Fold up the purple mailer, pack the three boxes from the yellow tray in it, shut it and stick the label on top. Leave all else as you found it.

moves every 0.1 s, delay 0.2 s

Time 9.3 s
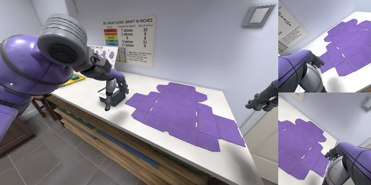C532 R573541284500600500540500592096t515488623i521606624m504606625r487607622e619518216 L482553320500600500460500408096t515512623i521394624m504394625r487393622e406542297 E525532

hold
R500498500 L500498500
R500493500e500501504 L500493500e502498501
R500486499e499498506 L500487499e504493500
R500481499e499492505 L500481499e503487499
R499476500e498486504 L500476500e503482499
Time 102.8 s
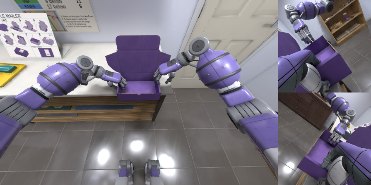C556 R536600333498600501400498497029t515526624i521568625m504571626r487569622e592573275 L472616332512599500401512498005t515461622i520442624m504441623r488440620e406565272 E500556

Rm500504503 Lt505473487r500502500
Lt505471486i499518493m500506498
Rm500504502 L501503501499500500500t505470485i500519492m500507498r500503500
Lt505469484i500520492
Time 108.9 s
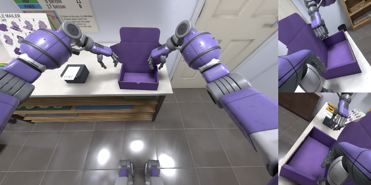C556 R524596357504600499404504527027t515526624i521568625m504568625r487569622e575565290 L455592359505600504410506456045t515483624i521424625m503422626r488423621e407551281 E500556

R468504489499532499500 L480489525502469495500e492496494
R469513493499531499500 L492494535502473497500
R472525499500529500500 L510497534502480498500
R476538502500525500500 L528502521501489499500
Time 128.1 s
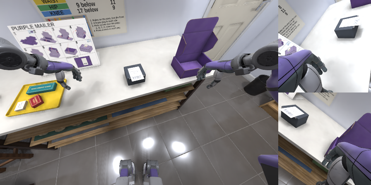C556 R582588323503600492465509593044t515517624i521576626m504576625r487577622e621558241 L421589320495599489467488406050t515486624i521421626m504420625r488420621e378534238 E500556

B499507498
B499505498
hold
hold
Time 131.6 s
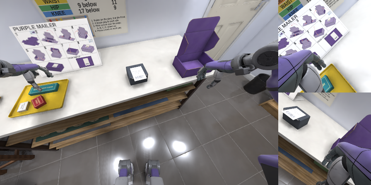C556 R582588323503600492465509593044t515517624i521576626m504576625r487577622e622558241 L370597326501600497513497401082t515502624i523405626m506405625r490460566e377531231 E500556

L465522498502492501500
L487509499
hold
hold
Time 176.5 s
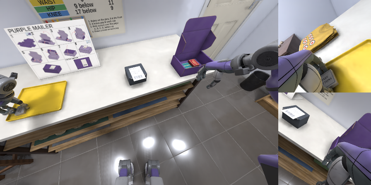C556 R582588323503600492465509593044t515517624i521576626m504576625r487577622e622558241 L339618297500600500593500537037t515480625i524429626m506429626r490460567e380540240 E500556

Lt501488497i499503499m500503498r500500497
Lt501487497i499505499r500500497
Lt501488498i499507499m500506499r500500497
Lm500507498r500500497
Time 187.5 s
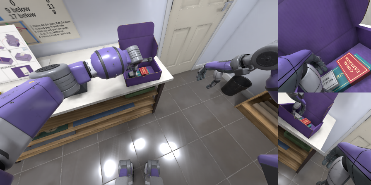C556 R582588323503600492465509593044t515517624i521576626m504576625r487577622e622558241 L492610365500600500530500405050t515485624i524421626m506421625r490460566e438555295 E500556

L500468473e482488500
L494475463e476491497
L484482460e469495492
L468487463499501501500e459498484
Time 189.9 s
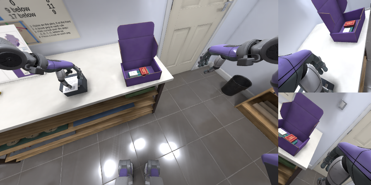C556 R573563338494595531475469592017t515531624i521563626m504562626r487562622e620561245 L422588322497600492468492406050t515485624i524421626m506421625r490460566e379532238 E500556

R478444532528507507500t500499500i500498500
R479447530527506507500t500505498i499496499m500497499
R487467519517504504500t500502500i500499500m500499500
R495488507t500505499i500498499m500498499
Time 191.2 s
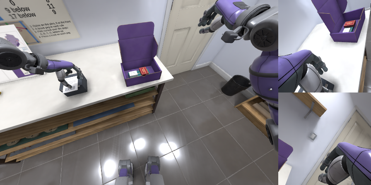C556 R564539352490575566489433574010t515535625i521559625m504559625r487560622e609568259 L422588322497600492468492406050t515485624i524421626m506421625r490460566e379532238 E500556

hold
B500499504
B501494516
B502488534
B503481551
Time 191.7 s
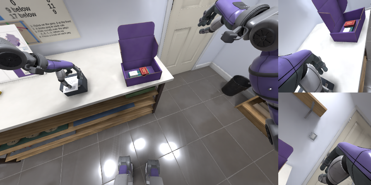C556 R564539352490575566489433574010t515534625i521559625m504559625r487560622e609568259 L422588322498600492468492406050t515485624i524421626m506421625r490460566e379532238 E500556

B504477563
B505475568
R500500500 B505475570
B504477564
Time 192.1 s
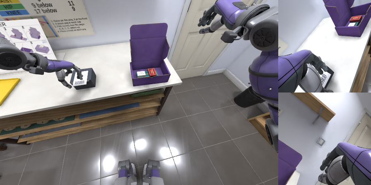C556 R564539352490575566489433574010t515534625i521559625m504559625r487560622e609568259 L422588322497600492468492406050t515485624i524421626m506421625r490460566e378532238 E500556

B504481553
B503486539
B501492522
hold
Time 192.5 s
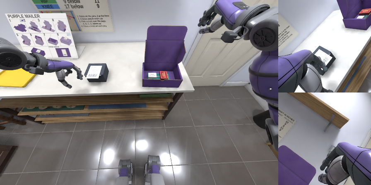C556 R564539352490575566489433574010t515534625i521559625m504559625r487560622e608568259 L422588322497600492468492406050t515485624i524421626m506421625r490460566e378532238 E500556

hold
hold
hold
hold
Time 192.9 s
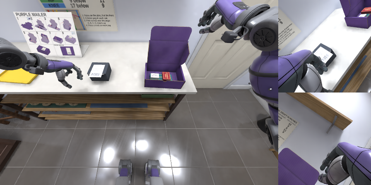C556 R564539352490575566489433574010t515534625i521559625m504559625r487560622e609568259 L422588322497600492468492406050t515485624i524421626m506421625r490460566e379532238 E500556

hold
hold
R489498519504500501500 L523502508504511493500t500497500i500503500m500503500
R477496537509501501500 L546504517509521487500t500492500i500509500m500509500
R471496547511501501500 L556506522511526484500t500499500i500502500m500503500
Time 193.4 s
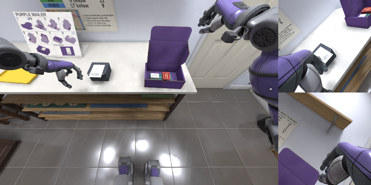C556 R562539355490573567489432572010t515534625i521559625m504559625r487560622e607569261 L425588323500600494462495407049t515485624i524422626m506421625r490460566e379532240 E500556

R470495548512501501500 L557506523511526483500t500494499i500503499m500503499r500500499
R472496546512501502500 L557506522512526483500t500499500i500504500m500503500r500499500
R472500545511501501500 L557506522512526483500t500496500m500505500r500499500
R474510545509501501500 L557506522512526483500t500497500i500505500r500500501
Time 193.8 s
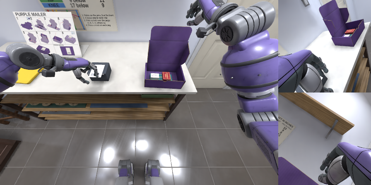C556 R552537372490563577491423563010t515534625i521559625m504559625r487560622e591574274 L447590332520598504436516425039t515480624i524426625m506426625r490460566e383541251 E500556

R478517542508501501500 L557506523512526483500t500496500m500504500e536539539
R487514526 L556506523511526484500t499500500m500501500e545539541
L557506523512527484500t500496499i500503499m500502499r500500499e557538544
R501501501 L553506521511525485500t500499500i500501500m500501500e563530541
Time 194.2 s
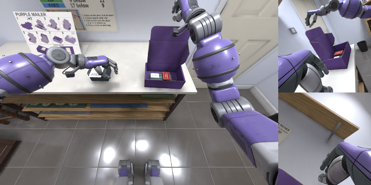C556 R542541389490554583493416554010t515534625i521559625m504559625r487560622e577577280 L471592342545589508421544458029t515476624i524432625m506432625r490460567e398556268 E500556

L553507521511523485500t500498500e571519542
R500501500 L551514516508517488500t500495499i500502499m500503499r500500498
L550524509505511493500t500501500i500499500m500499500r500500499
L537522503503506497500t500500501m500499500r500500501
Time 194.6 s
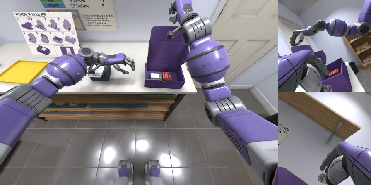C556 R541542390490553584493415553010t515534625i521559625m504559625r487560622e576577280 L494594350565576501424565494027t515474624i524433625m506433625r490460566e425566285 E500556

L517511501i500498501
hold
hold
hold
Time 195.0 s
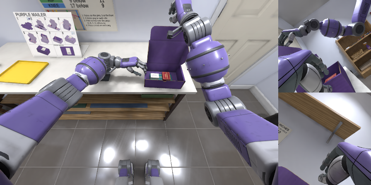C556 R541542390490553584493415553010t515534625i521559625m504559625r487560622e576577280 L506601352569573498427569502027t515474625i524432625m506433625r490460566e437567288 E500556

L500501500
hold
R501499500 L500501500
hold
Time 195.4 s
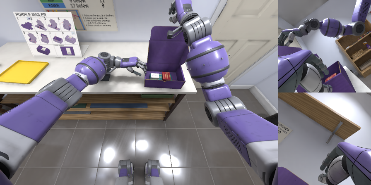C556 R541542390490553584493415553010t515534625i521559625m504559625r487560622e576577280 L506601352568573498427568502026t515474625i524433625m506433625r490460566e437567288 E500556

hold
hold
R499507501 L501508500
R499514502 L502515501500499500500
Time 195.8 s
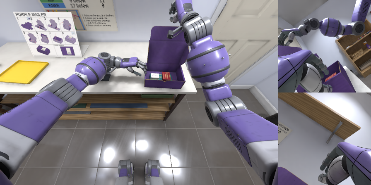C556 R541542390490553584493415553010t515534625i521559625m504559625r487560622e577577280 L506601352568573499427568502026t515474625i524433625m506433625r490460566e437567288 E500556

R498516499 L502515501
R498512493 L501510500
R498510489
R498512488500500500500
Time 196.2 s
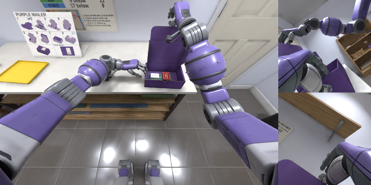C556 R541546389490553584493415552008t515537624i521559625m504559625r487560622e576580278 L507605352569572499428569501028t515474625i524432626m507430625r490460566e440568289 E500556

R499513488501500500500t501494501 L501507500m500504500
R499514487503500500500t501491502 Li500503499
R499516485506500501500t501488502 Lm500505500
R499520486508500501500t501485503 Lm500506500
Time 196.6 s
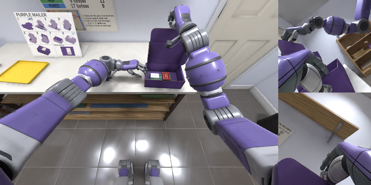C556 R541547382489550586493413549000t515544622i521559625m504559625r487560622e577584274 L506605353569572500428569501029t515474625i524431625m506430625r490460566e441568289 E500556

R499528492512501501500t501482504 Li500504499
R500536502514501502500t501477505 Li500504500m500507500
R501544509513501502500t501474505
R501532509514500501500t501481503
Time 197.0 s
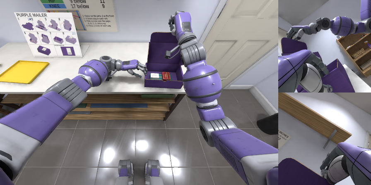C556 R540555379488536593496407536011t515533625i521559625m504559625r487560622e571593264 L507605353570572500428570501028t515474625i524432625m507430626r490460566e441568289 E500556

R500520504509500501500 Lm499508499
Rt500495501 Li499503499
Rt500496500
Rt500497500 Li499503499m500508498
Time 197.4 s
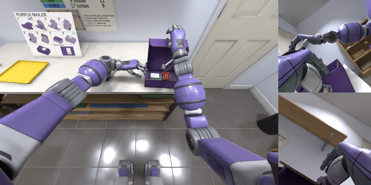C556 R541560380488526596497403526017t515527626i521559625m504559625r487560622e561597260 L507605353570572500428570501027t515474625i524433626m506431626r490460566e441568289 E500556

R500504503t500498500 Lm500509498
Rt500499500
R502503501498501499500t500493500i500506500m500506500r500506500 Lm499509498
R505504498493501499500t500486499i500512500m500512500r500510500
R506504496489502499500t500478498i500516500m500516500r500516500 Lm499509497
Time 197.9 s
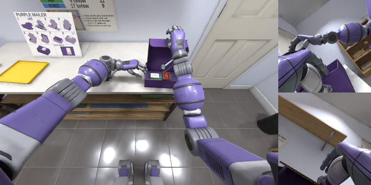C556 R540560380488526596497403526015t516529625i521559625m504560625r487560622e561597260 L507605353570572500428570501027t515474625i524433625m507431626r490460566e441568289 E500556

R505504497485501499500t498473498i500516500m500516500 Lm500510497
R501504498482500498500t496472498i500510500m500510500r500511500e537485510 Lm500510497
R500504499479500497500t496472499 Li500502500
R500506501477500497500t496474499 L500508500
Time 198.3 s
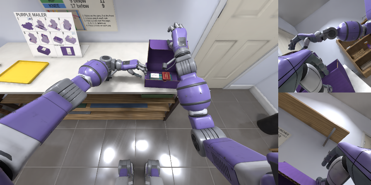C556 R542560378490544589496410544044t519520622i521579626m504579625r487577622e572594262 L507605353570572500428570502026t515474625i523433625m506432625r490460566e441568289 E500556

R500507503475500497500t495476500
R500509503474500497500t494478500
R500509504472500497500
R500508505472500497500t497488499 Li500501500m499510497
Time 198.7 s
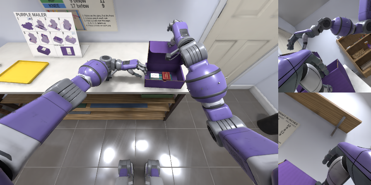C556 R541560377492567574493426567055t516511623i521580626m504580625r487581622e582583271 L507605353570572500428570501026t515474625i524433625m506432625r490460566e440568289 E500556

R499505504473500497500t499499499
R498506503474500497500t500506499
R498507502474500497500t500508500 Lm500511497
R498509500473500498500t501507500
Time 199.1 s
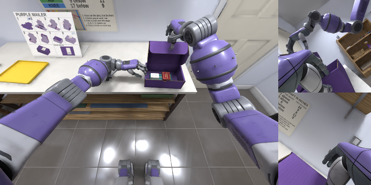C556 R541564376496590542491457590068t513497622i521580626m504580625r487581622e580571284 L507605352570572499428570502026t515474625i524433626m506432625r490460566e440568289 E500556

R498511497474500498500t502505501
R499513492476499498500t502504501
R498515486480499498500t503504501
R498518481486500498500t503504501 Li499500500
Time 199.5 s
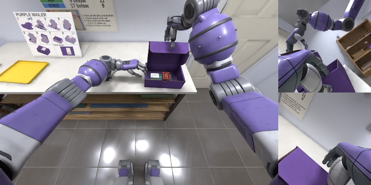C556 R541568373500600502489498599059t513506622i521580626m504580625r487581622e574560293 L507605352570572499428570502026t515474625i524433625m507432625r490460566e440568289 E500556

R498520477493501499500t502504500
R499522476t502505500
R500522478503501500500t502505500
R500521481507502501500t501503501r500499500 Lm499512497
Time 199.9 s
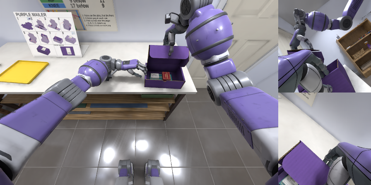C556 R540576363502599488489512599055t515511623i521581626m504580625r487581622e575564290 L507605352570572500428570501027t515474625i523433626m507432625r490460566e440568289 E500556

R500518484511501501500t500506501i500495500m500498500r500494500 Li501500499
R500513488510500501500t500509501i500494500
R500508495506500501500t500510500 Lm499512496
hold
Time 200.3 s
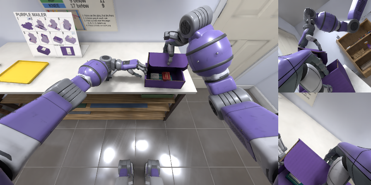C556 R540581357500600500490500600056t515510624i521582625m504580625r487578622e580574281 L507605352570572500428570502026t515474625i523433625m506432626r490460566e440568289 E500556

Li500500501
Rm500498500
R501508498503500500500t500504500i500497500m500499500
R500519491511501500500t500500501i500499500m500499500e514518474
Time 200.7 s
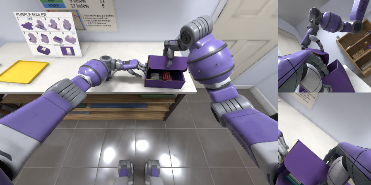C556 R540582356500600503491497600054t515512624i521581626m504580625r487576622e581575280 L507605352570572499428570502026t515474625i524433625m506432625r490460566e440568289 E500556

R500528485518501501500t500499500i500501500m500501500r500501500
R500530484523500502500
R500527486525500502500i500501500
R500526486525500502500t500504500i500498500m500499500r500499499
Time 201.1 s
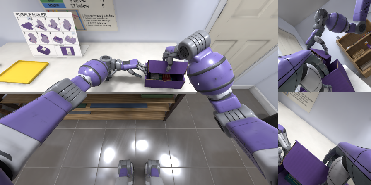C556 R540589352499598521492479597058t515508625i521582625m504580625r487576622e587584266 L507605352570572499428570502026t515474625i524433626m506433625r490460566e440568289 E500556

R499520486516500501500t500509500i500495500m500497500 L499507501
R498513485501500500500 L498504501i499500500
R497506488487500499500t500508500m500494499r500498500 L493498501m500512496
R497504493478499499500 L485487501499500502500
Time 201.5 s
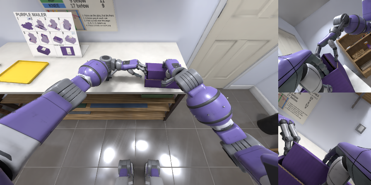C556 R540597346497589545493455589057t515511624i521583626m503583626r487577621e589592249 L507605352569572499428569502026t515474625i524433626m506433625r490460566e440568289 E500556

R498503498475499499500t500504499i500494499 L475478501m500504499e474491498
R499503500474500498500t500504500i500499500m501500500r500506500 L466472501500499500500i501500500m500492503e467489495
R499505501477500498500t500496500i500504500m501503500r500507500 L461479497500495500500m500490504e459496485
R500507501483500499500i500506500 L461487491501487499500m501492502e447506468
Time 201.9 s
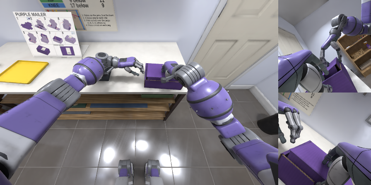C556 R539599343499599514492486599045t516518624i521577625m504579625r487577622e587587261 L497597352568573499427568501022t515474625i523433626m506441623r490460566e430565287 E500556

R500505500490500499500i500506500 L465496484501481499500
R500496500 L467499479501477498500m500498500
R503486501499498500500 L468500478501475498500
R511478504501493500500i499500500 L469501478501475498500
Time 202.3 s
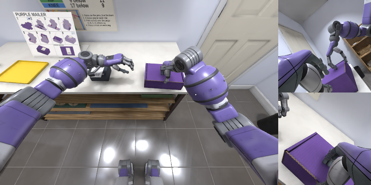C556 R539601343500600497492503600054t515513624i521582625m504582625r487582622e584584268 L484594348567573514428569487026t515474625i524433626m507433625r490460566e408569270 E500556

R521476508501486500500i500498500 L469501478501475498500
R530480511501480500500 L471501479501476499500
R536483513501476501500 L471501479501476499500
R538485513502474501500 L471501480501475499500
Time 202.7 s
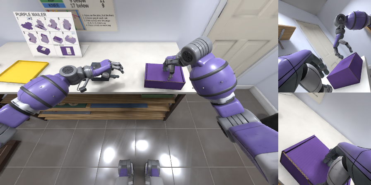C556 R546591346501600498473503596055t515512624i521582625m504582625r487582622e590578270 L469594339557571541441570461026t515474625i524433626m506432625r490460566e393567247 E500556

R531487511502479501500 L471501480501475499500
R516493506501489501500 L471501481501476498500
L470502480501475498500
L470503480501474499500e502504458
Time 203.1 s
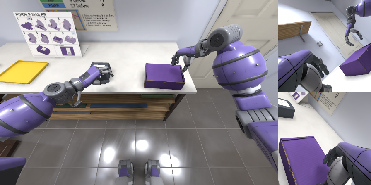C556 R558586350500600500447500585055t515512624i521582625m504582625r487582622e597572270 L456594331541569559459572444026t515474625i524433626m506432625r490460566e387566228 E500556

L470503480502474499500e504503463
L470502481502474499500e507505465
L472503484501476499500e510508471
L475505491501478499500
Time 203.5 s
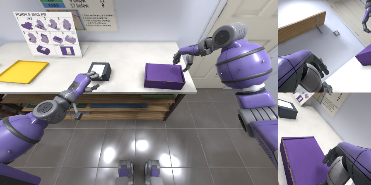C556 R558586350500600500447500585055t515512624i521582625m504582625r487582622e598572270 L444594324521568571479574435026t515474625i524433626m506432625r490460566e389567212 E500556

L481509505501483499500
L490514526500490500500
L497515533
L500509521
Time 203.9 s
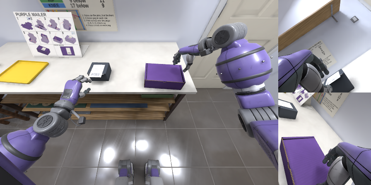C556 R558586350500600500447500585055t515512624i521582625m504582625r487582622e597572270 L434596323502567575499575433026t515474625i524433626m506432625r490460566e393573210 E500556

hold
hold
R500500500
hold
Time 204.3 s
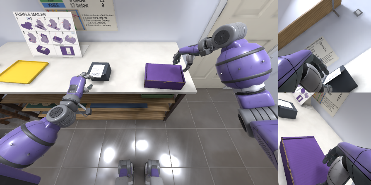C556 R558586350500600500447500585055t515512624i521582625m504582625r487582622e598572270 L434599330500567574500574433026t515474625i524433626m506432625r490460566e395576215 E500556

hold
R499500500
hold
hold
